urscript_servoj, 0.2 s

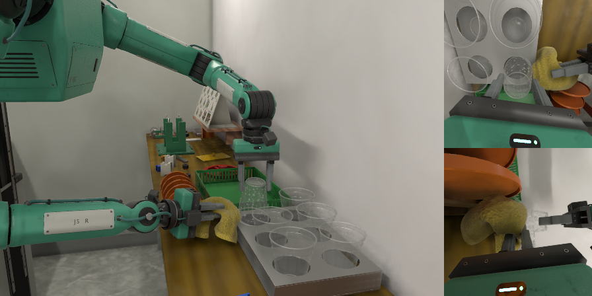R joints -24 1 -27 101 -30 0 110, 429 20 86, 87 45 -17, 15 8 99, 12. L joints 68 22 -96 95 67 -78 165, 526 35 142, 1 0 -100, -100 3 -1, 59. Torso joints 817. Base. Camera 347 -817 452, 11 97 -23, 99 -11 0
servoj([-0.4123, 0.0091, -0.4781, 1.7712, -0.5283, 0.0047, 1.9123]) # right
rq_move(227) # right
servoj([1.1845, 0.3857, -1.6692, 1.6619, 1.1775, -1.3661, 2.8714]) # left
rq_move(119) # left
set_torso([0.817])
set_base([0.000, 0.000, 0.0000])

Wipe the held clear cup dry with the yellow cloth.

servoj([-0.4129, 0.0102, -0.4793, 1.7727, -0.5249, 0.0010, 1.9145]) # right
rq_move(238) # right
servoj([1.1797, 0.3823, -1.6705, 1.6526, 1.1791, -1.3626, 2.8647]) # left
rq_move(125) # left
set_base([0.000, 0.000, 0.0001])
